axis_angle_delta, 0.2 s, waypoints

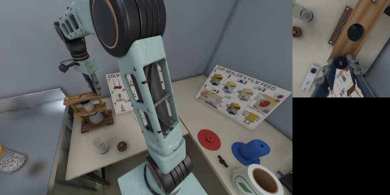R 514 128 283, 0 0 -100, 83 56 0, 28. Base. Camera -8 96 669, 61 -34 -71, -48 -88 0

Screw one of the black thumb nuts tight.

position: -0.3 0.0 0.1; rotation: -0.01 0.00 -1.00 27.6; gripper: 1.8
base: 0.0 0.0 0.0
